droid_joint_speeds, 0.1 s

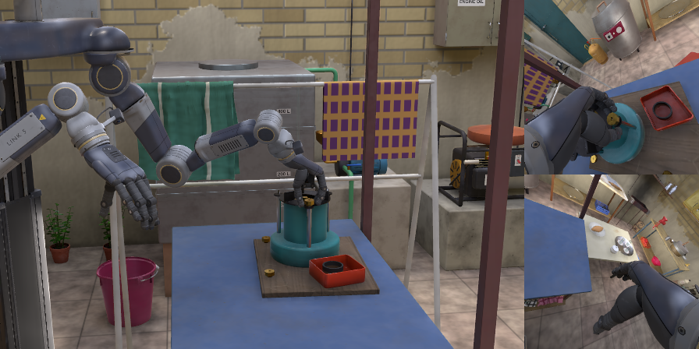R joints 54 57 -66 120 40 -98 40, 462 -204 331, 0 0 -100, 100 0 0, 96, tips 15 -12 123, 21 106 124, 4 106 125, -13 107 122, -28 104 102. L joints 39 36 -31 81 -8 -86 46, 549 425 202, 1 -1 -100, -56 -83 0, 31, tips 15 -24 125, 24 -70 125, 6 -70 125, -10 -40 65, -21 -39 59. Torso joints 714. Base. Camera 1268 -1162 735, -46 85 -26, 88 48 -1

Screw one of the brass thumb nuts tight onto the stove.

[0.01, -0.01, 0.00, 0.01, 0.00, 0.00, 0.00, 0.00, 0.000, 0.000, 0.000, 0.000, 0.000, 0.000, 0.000, 0.000, 0.000, 0.000, 0.000, 0.000, 0.000, 0.000, 0.000, -0.73, 0.53, 0.40, -0.98, -0.53, -0.93, 1.88, 0.68, 0.000, 0.000, 0.000, 0.000, 0.000, 0.000, 0.000, 0.000, 0.000, 0.000, 0.000, 0.000, 0.000, 0.000, 0.000, 0.001, 0.000, 0.000, 0.00]
